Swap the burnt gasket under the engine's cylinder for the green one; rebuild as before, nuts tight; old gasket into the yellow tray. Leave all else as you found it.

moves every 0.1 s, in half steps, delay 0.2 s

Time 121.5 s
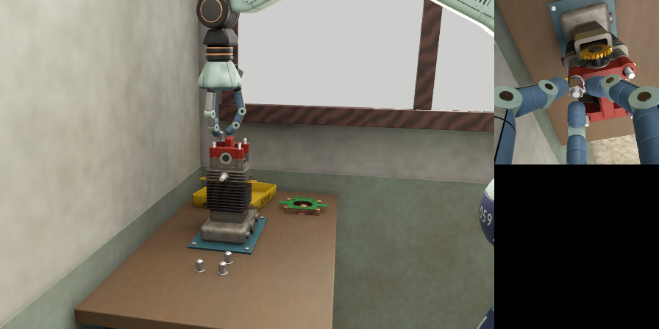C515 R484543500500600500540500408019t500482647i516509647m485508646e562455471

R500502500503614500500
R499500499503610500500
R499500499500612500500
R500500500500614500500
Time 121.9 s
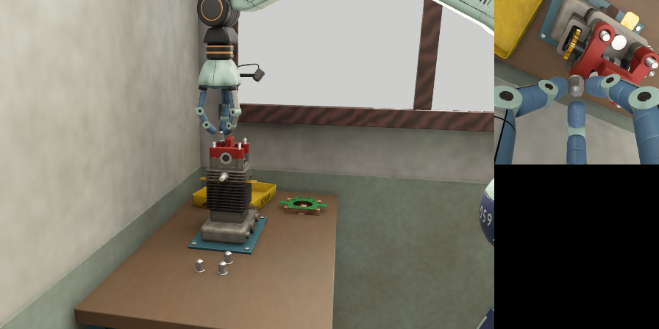C515 R484543499500600500458500409019t500482647i516509647m485509646e562455471

R501500501501612501500
R500500500501610501500
R500500500500612500500
R500500500500612500500
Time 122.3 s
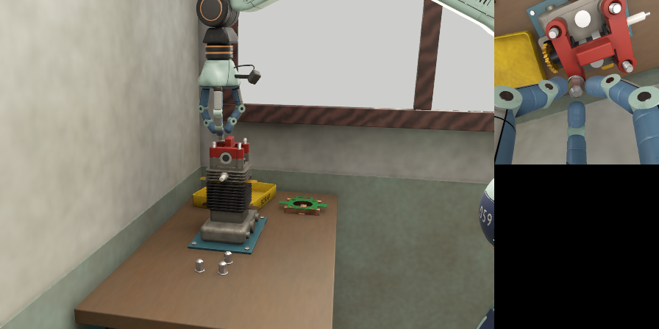C515 R484542499500600500404500472019t500482647i516509647m485509646e562455471

R500500500501612501500
R500500500501612501500
R500500500500610500500
R500500500500612500500
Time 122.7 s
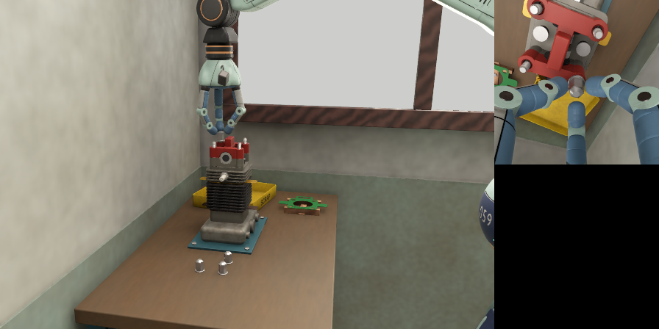C515 R484543499500600500416500554019t500482647i516509647m485509646e562455471

R500500500503610500500
R500500500503614500500
R500500500501612501500
R500504500501612501500
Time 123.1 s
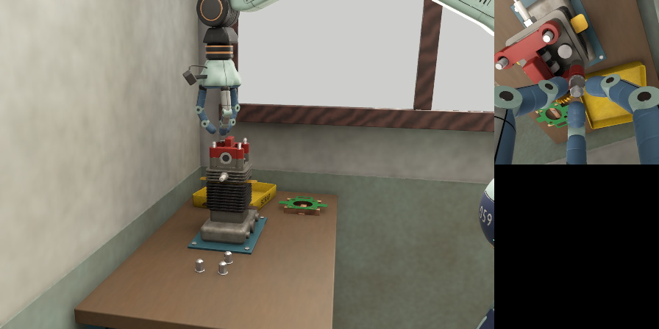C515 R484543499500600500485500599019t500482647i516509647m485509646e562455471

R500506500501610501500
R500510500500612500500
R500510500500604500500
R500508500501564501500
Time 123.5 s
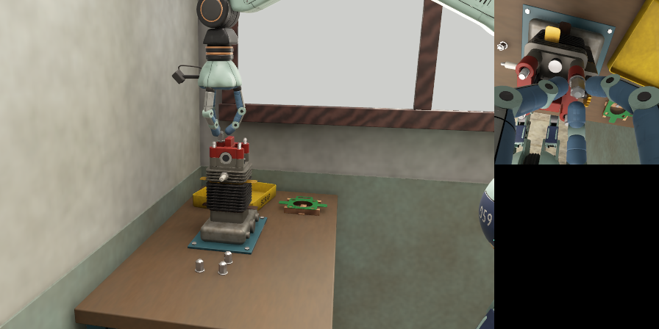C515 R484543499500600500565500576019t500482647i516509647m485509646e562455472

R500502500501522501500
R501500499500504500500m498500500
hold
Rt500505500i496498500m502497501
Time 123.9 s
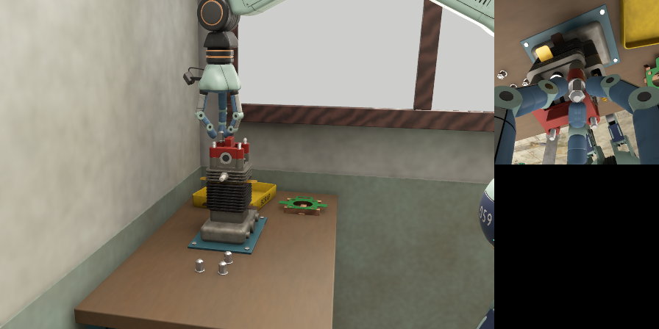C515 R484545500500600500589500545019t500482647i516509647m486509646e562455472

Rm502498501
R499500499t500505500i495498500
Rt500503500i495497500m504497500
Rt500500499i499499500m504497500
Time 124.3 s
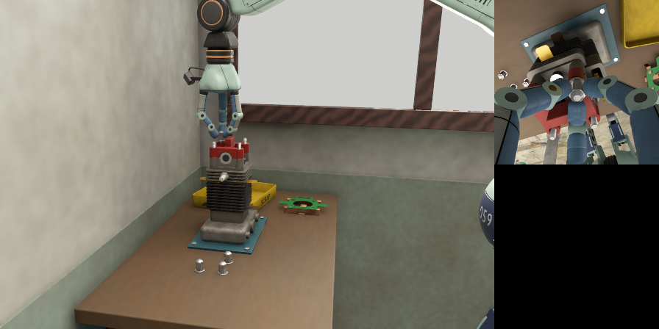C515 R484545499500600500589500545012t500486647i513508647m488507647e562455471

Rt500501500i498498499m501499500
Rt500506497i492495495m506496496
Rt500511495i487492492m511494493
R500500500500498500500i487492492m511494493
R500500500500486500500
R500500500500468500500
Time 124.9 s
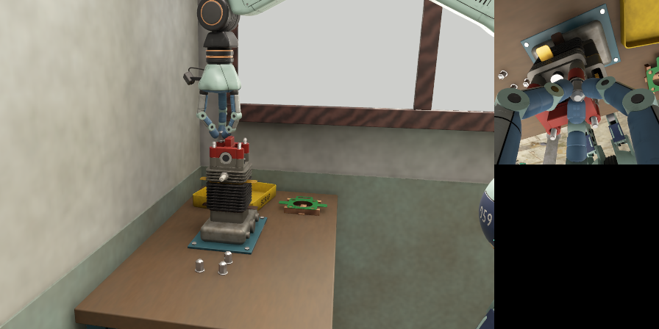C515 R484545499500600500589500545009t500488646i512507647m490506646e562455471

R500498500500434500500
R500498500499402499500
R500500500499390499500t500510495i487492493m512494493
R500500500499390499500t500511495i486491492m513493492
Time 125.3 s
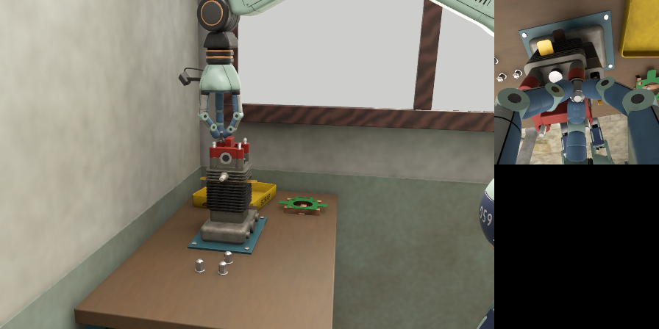C515 R484545499500600500566500575009t500488646i511507647m490506646e562456471

R500498500497388500500t500512494i484490491m515492491
R499500499497388500500t500513494i484489490m516491490
R499500499500388500500
R499498499500390500500
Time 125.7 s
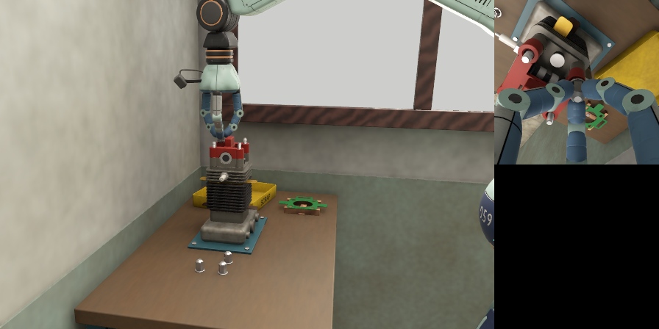C515 R484545500500600500488500599008t500489646i511507647m490506646e562456472

R499500499499390499500
R499500499499388499500
R499500499497388500500
R499500499497388500500
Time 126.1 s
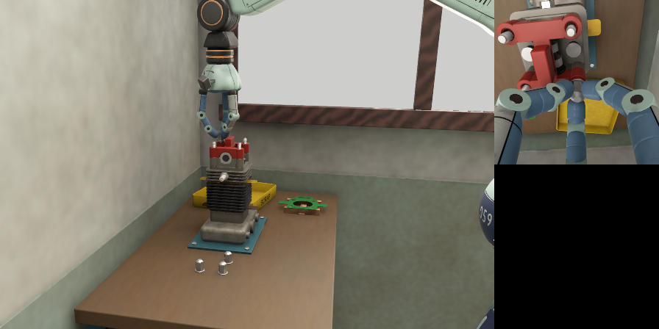C515 R484545500500600500418500557008t500489647i510507647m489506646e562456471

R499500499499386499500
R500500497500388500500
R500500497500388500500
R500500497499388499500t500513493m517493490
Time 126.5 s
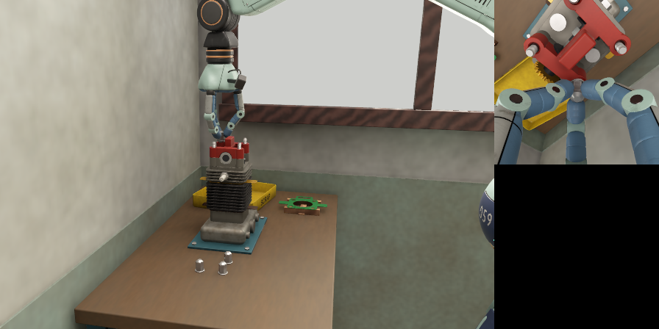C515 R484545500500600500403500475008t500488647i510507647m489505646e562455472

R500500497499390499500
R500500497499388499500
R500500497499388499500
R500500497499390499500
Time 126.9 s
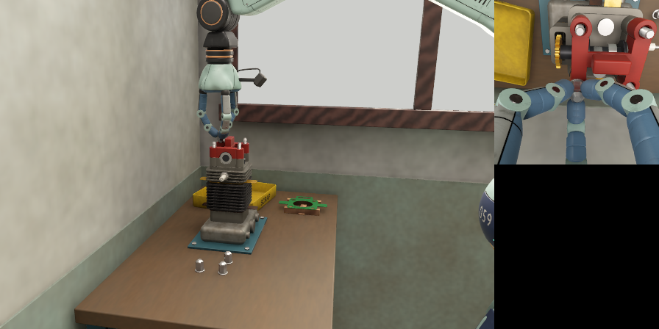C515 R484545500500600500456500410008t500488647i510507647m489506646e562456472

R500500497497388500500
R500500497497386500500
R501500499500388500500
R501500499500396500500
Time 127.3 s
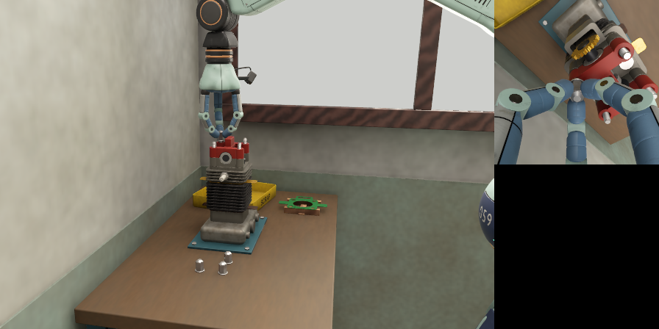C515 R484545500500600500538500407008t500488647i511507647m490506646e562456472

R501500499499436499500
R501500499500478500500
hold
Rt500511494i487491492m514494492
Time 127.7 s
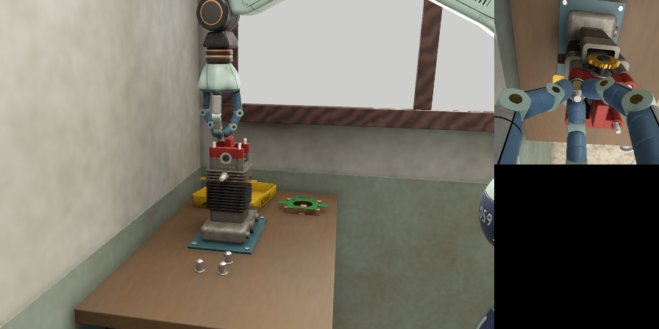C515 R484545500500600500584500445008t500488647i511507647m490506646e562455471

Rt500509495i490493494m511495494
Rt500503498i496497498m504498498
Rt500499500i501501500m499501500
Rt500497500i502502500m497502500
Rt500496500i504503500m496503500
Rt500495500i504503500m495503500
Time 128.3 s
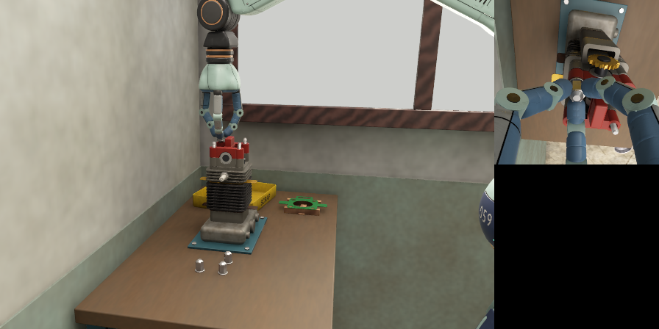C515 R484545499500600500584500446012t500486647i513507647m488506646e562455471

Ri503501500m497502500
Rt500499500i501500500
R500498500500502500500
R500496500500514500500
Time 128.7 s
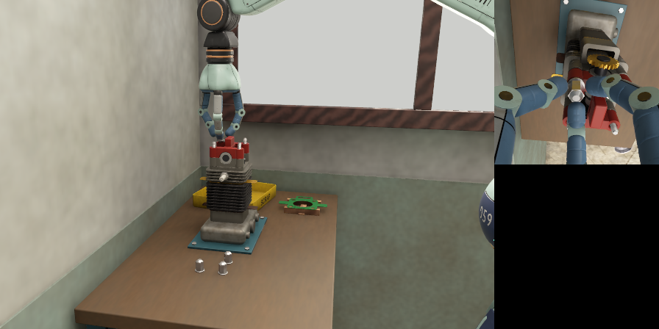C515 R484545499500600500584500446021t500481647i516509647m485509646e562455471

R500494500500532500500
R500492500500566500500
R500488500500598500500
R500492500500610500500
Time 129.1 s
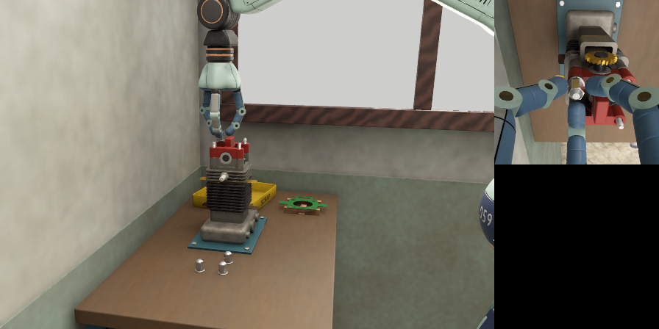C515 R484543499500600500565500424020t500482647i516509647m485509646e562455471

R500498500500614500500
R500502500503612500500
R500500500503614500500
R500500500500612500500
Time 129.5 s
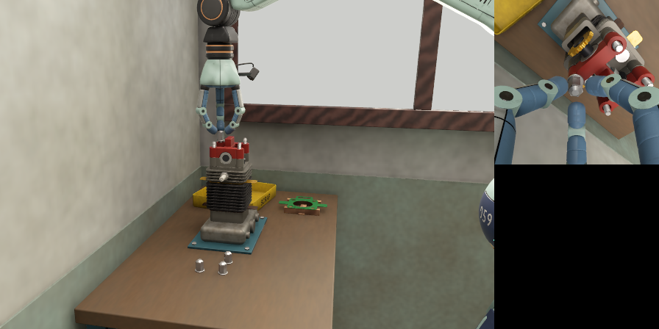C515 R484542499500600500486500401020t500482647i516509647m485509646e562455471

R500500500500614500500
R500500500501612501500
R500500500501614501500
R500504500500614500500
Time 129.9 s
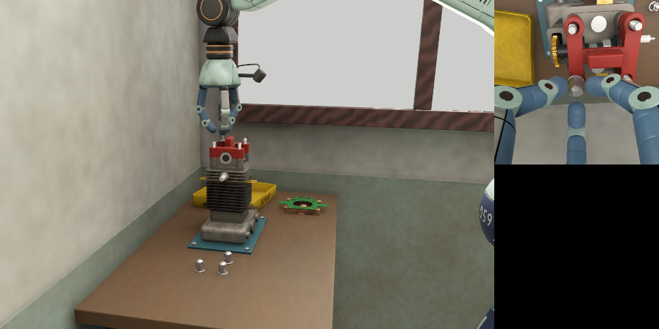C515 R484542499500600500417500445020t500482647i516509647m485509646e562455471

R500508500500612500500
R500510500501614501500
R500512500501604501500
R500508500500564500500
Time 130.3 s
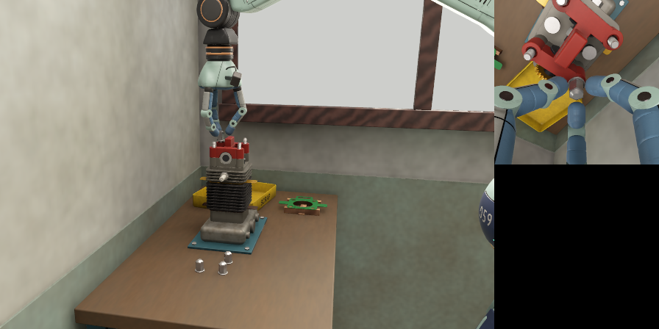C515 R484544499500600500404500528020t500482647i516509647m485509646e562455471

R500502500500524500500
hold
hold
R497500497t500505500i495497500m504498500
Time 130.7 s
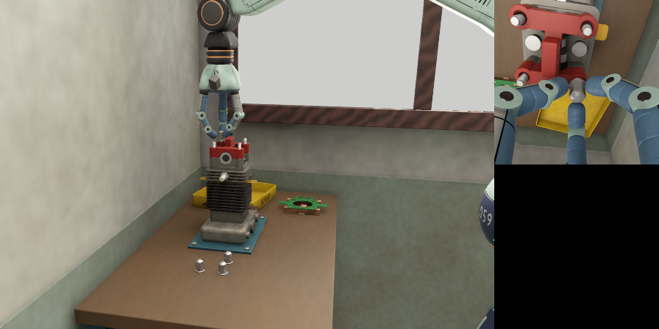C515 R484545500500600500416500555020t500483647i516509647m485509646e562455472

hold
Rt500505500i495497500
Rt500505500i495497499m504498500
Rt500500499i495497500m499500500
Rt500503498i496498498m504498498
